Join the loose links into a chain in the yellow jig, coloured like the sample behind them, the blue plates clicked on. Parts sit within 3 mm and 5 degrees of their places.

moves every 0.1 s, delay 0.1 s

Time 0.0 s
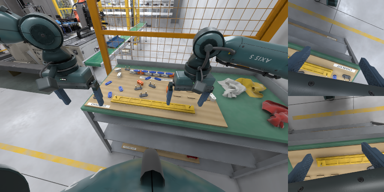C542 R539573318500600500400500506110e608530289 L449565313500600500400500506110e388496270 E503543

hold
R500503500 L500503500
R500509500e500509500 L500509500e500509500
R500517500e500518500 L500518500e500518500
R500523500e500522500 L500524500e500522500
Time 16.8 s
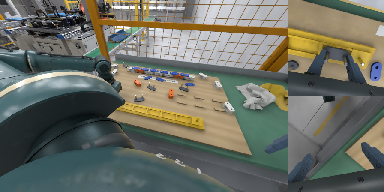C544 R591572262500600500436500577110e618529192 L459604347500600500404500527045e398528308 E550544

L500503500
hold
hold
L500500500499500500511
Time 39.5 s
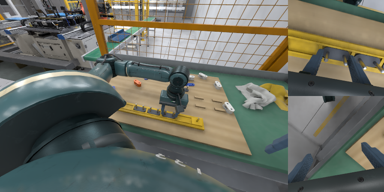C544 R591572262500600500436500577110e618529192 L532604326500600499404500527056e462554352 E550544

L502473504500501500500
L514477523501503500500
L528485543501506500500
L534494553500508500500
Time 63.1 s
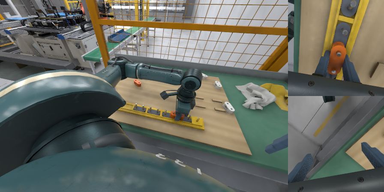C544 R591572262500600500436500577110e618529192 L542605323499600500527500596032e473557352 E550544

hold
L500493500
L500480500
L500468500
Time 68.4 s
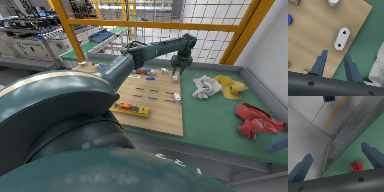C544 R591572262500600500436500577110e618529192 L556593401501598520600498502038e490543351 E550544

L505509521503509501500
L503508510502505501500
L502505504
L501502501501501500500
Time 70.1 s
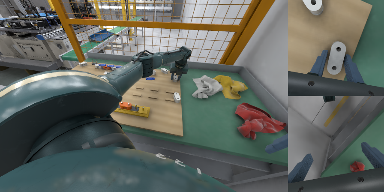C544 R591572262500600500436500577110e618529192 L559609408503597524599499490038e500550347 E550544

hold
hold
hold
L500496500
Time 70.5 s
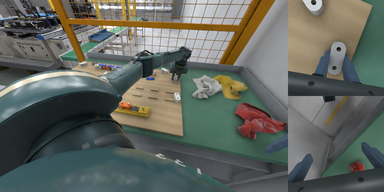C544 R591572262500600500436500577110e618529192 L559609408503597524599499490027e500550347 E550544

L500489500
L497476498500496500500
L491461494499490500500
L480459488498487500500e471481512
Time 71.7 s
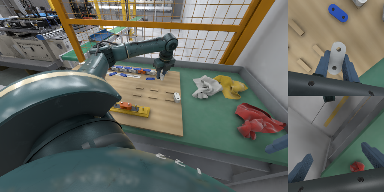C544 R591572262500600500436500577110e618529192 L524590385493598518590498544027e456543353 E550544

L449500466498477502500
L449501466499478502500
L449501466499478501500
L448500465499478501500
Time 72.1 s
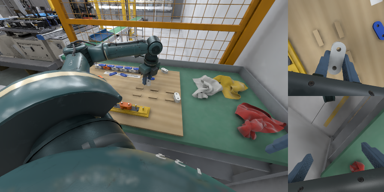C544 R591572262500600500436500577110e618529192 L502590371486598514570500571027e436541347 E550544

L449500465499479502500
L448500465500479503500
L450500466500481503500
L453500468500483502500e462491460
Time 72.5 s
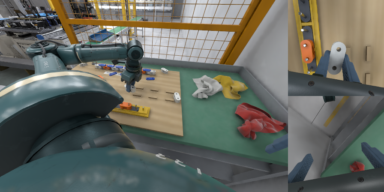C544 R591572262500600500436500577110e618529192 L479590356481598509544501590027e416537335 E550544

L460500473500486502500e470494463
L469500479500490501500e479492468
L479500486500494501500e486495477
L488500492500496501500e491496486
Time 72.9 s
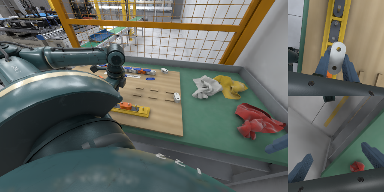C544 R591572262500600500436500577110e618529192 L462590344477597505525500597027e403533319 E550544

L495500496e497499495
Le499500499
L500500500
hold
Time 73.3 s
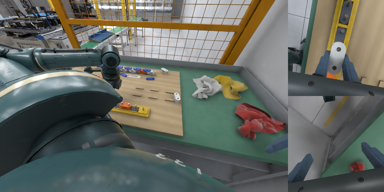C544 R591572262500600500436500577110e618529192 L458590342476597505521501598027e401532315 E550544

hold
L500502501
L499510503501500501500
L498519504
L499518503
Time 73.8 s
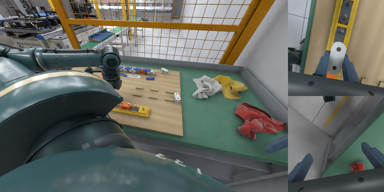C544 R591572262500600500436500577110e618529192 L458592343475597505521500598027e401532316 E550544

L500512501
L501512500
L500515500
L500514500
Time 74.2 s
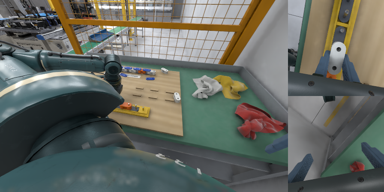C544 R591572262500600500436500577110e618529192 L458599343475597505521500598027e402531317 E550544

L500512500
L500508500
L500505500
hold
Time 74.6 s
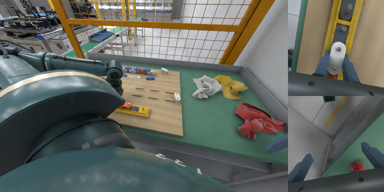C544 R591572262500600500436500577110e618529192 L458605343475597505521500598027e403531318 E550544

hold
L500501500500500500511
hold
hold
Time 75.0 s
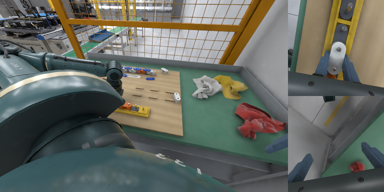C544 R591572262500600500436500577110e618529192 L458605344475597506521500598031e403531318 E550544

hold
L500499500
L500494500
L500487500
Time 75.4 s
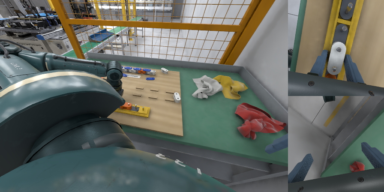C544 R591572262500600500436500577110e618529192 L458605344475597505521500598038e403531318 E550544

L500477500e495503493
L504471501500501500500
L523476504498508500500
L544486507495516499500
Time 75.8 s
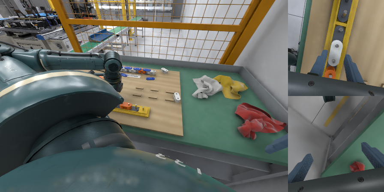C544 R591572262500600500436500577110e618529192 L460594344476597506523500597038e402532317 E550544

L554494510494520498500
L557499510494522497500
L556501509494523496500
L556501509495524496500
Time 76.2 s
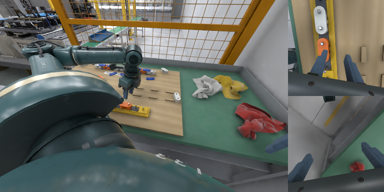C544 R591572262500600500436500577110e618529192 L483592348480598504552507585038e417537335 E550544

L555502509495525496500
L555502509495525495500e544506523
L555501509496525495500
L555500509497525495500
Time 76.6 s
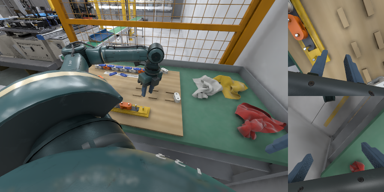C544 R591572262500600500436500577110e618529192 L508592351488599502580509559038e437542348 E550544

L555501510497525495500
L555502510498524495500
L554502510499522495500
L551503509499520496500
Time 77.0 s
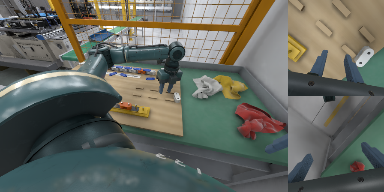C544 R591572262500600500436500577110e618529192 L532593355494600500597505525038e458545353 E550544

L542505508500516496500
L531508506500511497500
L519510504500507498500
L509509503500504499500
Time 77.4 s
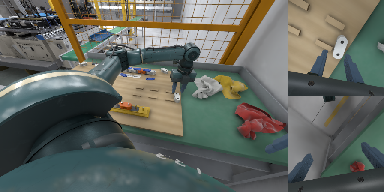C544 R591572262500600500436500577110e618529192 L549596358499600499600501503038e474547354 E550544

L502506502500502499500
L500502500
hold
hold
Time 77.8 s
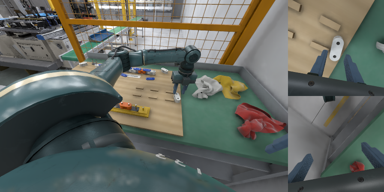C544 R591572262500600500436500577110e618529192 L550598358500600499600500501038e476548353 E550544

L500508505501500500500
L499516508
L499522506e499503500
L500524503e499506499
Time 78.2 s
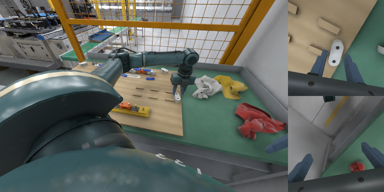C544 R591572262500600500436500577110e618529192 L550602360499600500600501501038e476549353 E550544

L500519501e500506499
L500512500e499505499
L500506500e499504499
Le500500500
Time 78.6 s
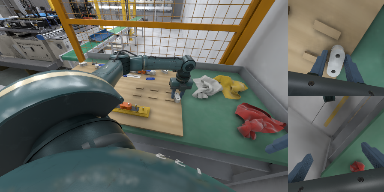C544 R591572262500600500436500577110e618529192 L550609361500600500600500501038e476551353 E550544

hold
hold
L500499500500500500462
hold
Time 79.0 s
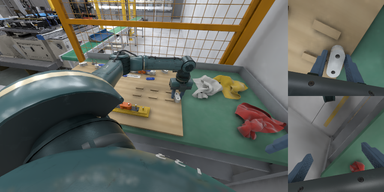C544 R591572262500600500436500577110e618529192 L550610360500600500600500501038e476551353 E550544

L500500500
hold
L500499500
L500493500
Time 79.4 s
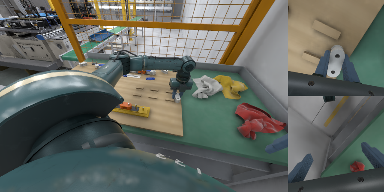C544 R591572262500600500436500577110e618529192 L550609360500600500600500501027e476551353 E550544

L499484500500498500500
L496471498500491500500
L490462495500483500500
L478465490500477500500
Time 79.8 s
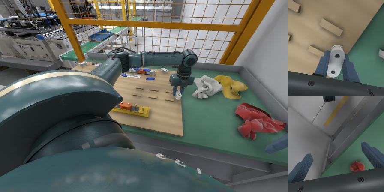C544 R591572262500600500436500577110e618529192 L549600360500600500599500510027e475549353 E550544

L466474485500474500500
L459485482500472500500
L456495480499471500500
L455500480499470500500
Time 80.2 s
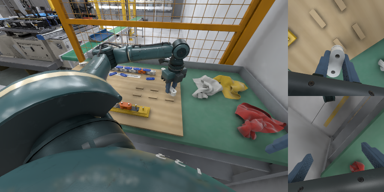C544 R591572262500600500436500577110e618529192 L534590353500600501587499548027e461545354 E550544

L454501480499469501500
L455500479499470501500
L455500479499471500500
L456501480499473500500
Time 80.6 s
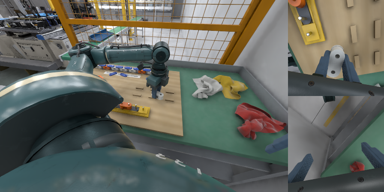C544 R591572262500600500436500577110e618529192 L514590345500600501557499582027e442543350 E550544

L459501482499477500500
L466501484499482501500
L474502487499487501500
L483503492499491500500
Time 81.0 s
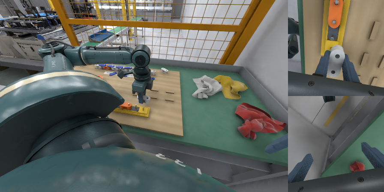C544 R591572262500600500436500577110e618529192 L498591337500600501528500596027e424539341 E550544

L489502496499495500500
L495501498500498500500
hold
hold
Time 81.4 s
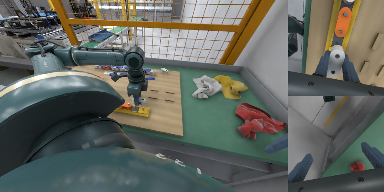C544 R591572262500600500436500577110e618529192 L493592335500600500521500598027e418537336 E550544

hold
L500509500
L500516500500501501500
L500515500
L500511500
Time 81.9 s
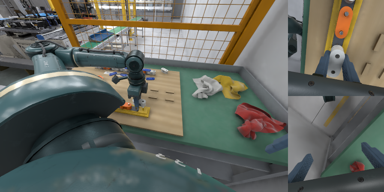C544 R591572262500600500436500577110e618529192 L493595336499600500522500598027e419538337 E550544

L500513500
L500515500
L500514500
L500512500
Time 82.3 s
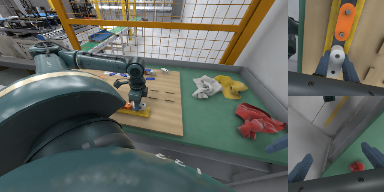C544 R591572262500600500436500577110e618529192 L494601336499600500522500598027e419538337 E550544

L500508500
L500505499
L500502500
hold
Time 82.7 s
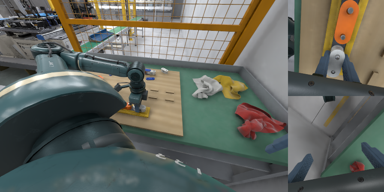C544 R591572262500600500436500577110e618529192 L494605336499600500522500598027e420539338 E550544

hold
L500500500500500500511
hold
hold
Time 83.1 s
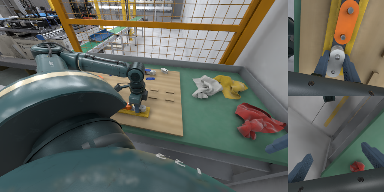C544 R591572262500600500436500577110e618529192 L494605336499600500522500598034e420539338 E550544

hold
L500497500
L500491500
L500482500
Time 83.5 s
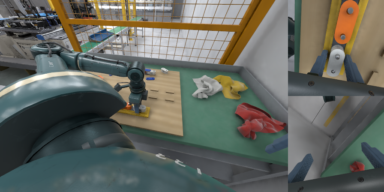C544 R591572262500600500436500577110e618529192 L494604336499600500522500598038e420538338 E550544

L500473500
L503473514500498500500
L510481538500496500500
L515490555500496500500
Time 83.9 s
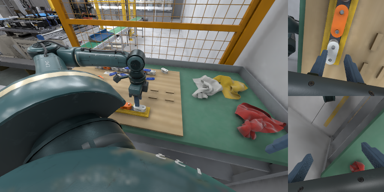C543 R591572262500600500436500577110e618529192 L495594340500600500520500598038e419538337 E550544

L516497561500495500500
L516501563501494500500e526507518
L516502563501494500500e529505517
L516502563501494500500e533505517
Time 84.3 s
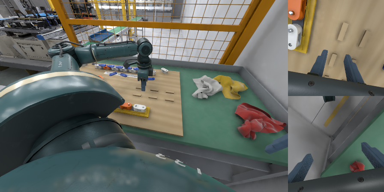C544 R591572262500600500436500577110e618529192 L502592367500600499512501599038e429541344 E550544

L516502564501494500500e536505516
L516502563501494500500
L515502560502494501500
L513504552502495501500
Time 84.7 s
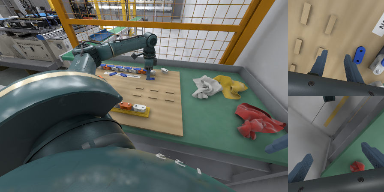C544 R591572262500600500436500577110e618529192 L509593393500600499503501600038e445543351 E550544

L511507543502496500500
L507510531
L504511517501499500500
L501509507
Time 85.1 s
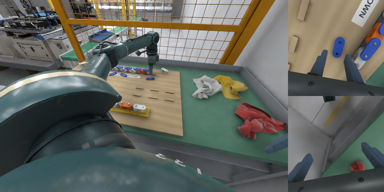C544 R591572262500600500436500577110e618529192 L513596409500600499498501600038e462545354 E550544

L500504503
hold
hold
hold
L501509500
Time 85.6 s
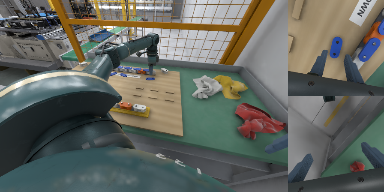C544 R591572262500600500436500577110e618529192 L513597411500600500498500600038e464545354 E550544

L502519500
L501525500
L500526500
L500520499
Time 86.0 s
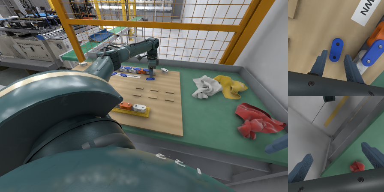C544 R591572262500600500436500577110e618529192 L513604411500600500498500600038e465548354 E550544

L501512500
hold
L500501500
hold
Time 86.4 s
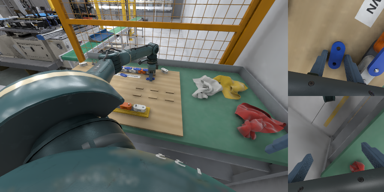C544 R591572262500600500436500577110e618529192 L514610411500600500498500600038e466550353 E550544

hold
L499501500500500500462
hold
hold
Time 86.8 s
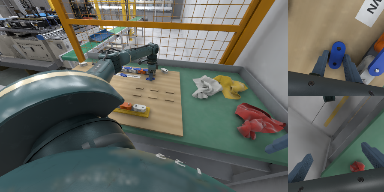C544 R591572262500600500436500577110e618529192 L514610410500600500498500600029e465550353 E550544

hold
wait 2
L500497501
L500490501
L498476496500501500500
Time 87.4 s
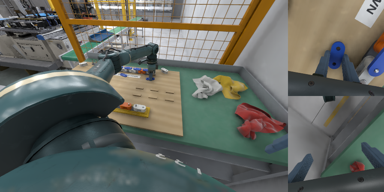C544 R591572262500600500436500577110e618529192 L513610411500600500498500600027e465550353 E550544

L493461488500502500500e477483499
L485461476500503500500
L476475462499504500500
L470488453499505500500
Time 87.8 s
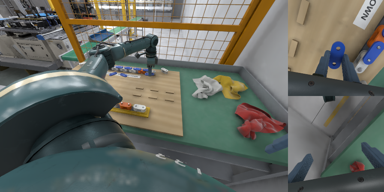C544 R591572262500600500436500577110e618529192 L510596405500600501501499600027e456545353 E550544

L466496448499505500500
L465499446499505500500
L465500445498505500500
L465500445498505500500
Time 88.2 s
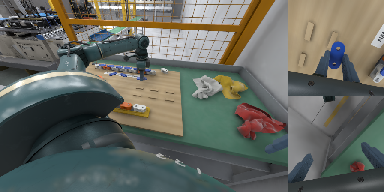C544 R591572262500600500436500577110e618529192 L496593384500600502508498600027e431541345 E550544

L464500444498506500500
L465500445499506500500e459487462
L466500447499505500500
L469501452499504500500
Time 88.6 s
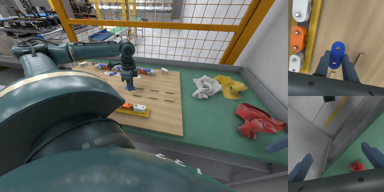C544 R591572262500600500436500577110e618529192 L480593360500600501516499599027e412535330 E550544

L475504460498503500500
L482506471
L489508483499501500500
L495508493
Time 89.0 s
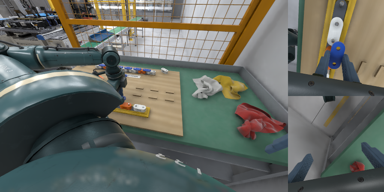C544 R591572262500600500436500577110e618529192 L469594343500600500520500598027e400530314 E550544

hold
hold
hold
L500501500
L500502500
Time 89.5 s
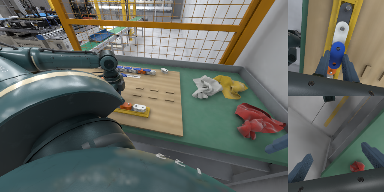C544 R591572262500600500436500577110e618529192 L468596341500600500521500598027e400529312 E550544

L499505500
L499508499
L500510500
L500512500500501501500
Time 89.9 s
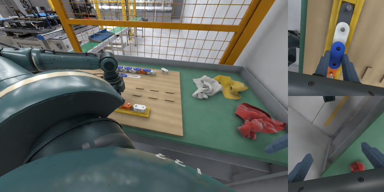C544 R591572262500600500436500577110e618529192 L467598341500600500521500598027e400529312 E550544

L500510500e500503503
L500513500500500500500
hold
hold
